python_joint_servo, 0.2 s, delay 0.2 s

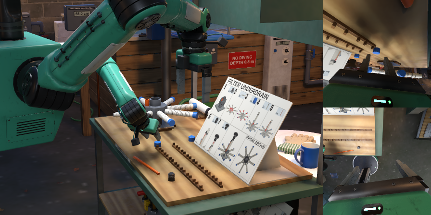R joints -17 128 25 118 -56 77 -142, 459 -351 355, 0 0 -100, 0 -100 0, 110. L joints 87 15 -115 107 -137 97 -48, 579 80 70, 61 39 -69, -53 85 1, 40. Torso joints 693. Base. Camera -311 -1423 698, 51 82 -28, 85 -53 -1
right.servo_j([-0.293, 2.227, 0.436, 2.066, -0.981, 1.342, -2.473])
right.gripper.move(0.110)
left.servo_j([1.512, 0.265, -2.016, 1.867, -2.387, 1.689, -0.831])
left.gripper.move(0.040)
torso.move(0.693)
base.move(0.000, 0.000, 0.000)

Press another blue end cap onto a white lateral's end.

left.servo_j([1.509, 0.269, -2.022, 1.850, -2.395, 1.671, -0.841])
